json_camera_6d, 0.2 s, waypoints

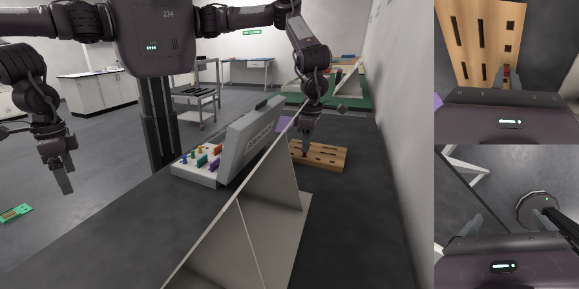R -389 87 562, 5 91 42, -49 -34 80, 110. L 304 11 737, 5 91 42, -53 38 -75, 12. Base. Camera 388, -5 -91 -42
{"right": {"position": [-0.389, 0.087, 0.562], "rotation": [-0.868, 0.246, -0.431, -0.494, -0.339, 0.801], "gripper": 0.110}, "left": {"position": [0.304, 0.011, 0.737], "rotation": [0.844, 0.185, -0.503, -0.534, 0.381, -0.755], "gripper": 0.012}, "base": [0.000, 0.000, 0.000]}

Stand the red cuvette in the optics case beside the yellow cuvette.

{"right": {"position": [-0.389, 0.087, 0.562], "rotation": [-0.869, 0.243, -0.431, -0.492, -0.338, 0.802], "gripper": 0.110}, "left": {"position": [0.302, -0.018, 0.725], "rotation": [0.847, 0.184, -0.498, -0.529, 0.376, -0.761], "gripper": 0.000}, "base": [0.000, 0.000, 0.000]}
